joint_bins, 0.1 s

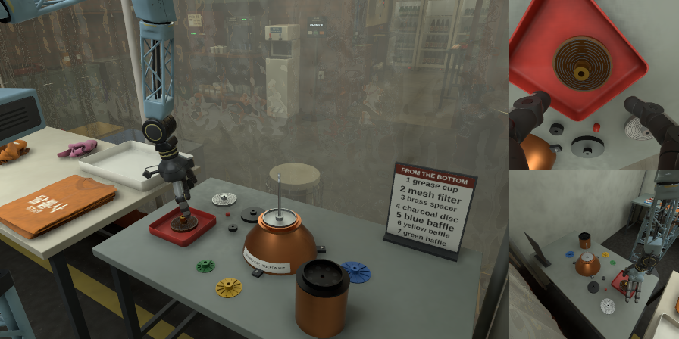R joints 27 69 11 112 -113 20 68, 585 -198 86, 7 -17 -98, 93 36 0, 93, tips 0 -67 176, 30 125 157, 0 49 178, -30 124 157. Torso joints 788. Camera -402 -689 693, 88 22 -42, 22 -97 -3

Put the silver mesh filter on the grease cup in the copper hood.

123 128 122 122 150 120 114 122 128 131 128 128 128 128 128 125 124 128 128 128 128
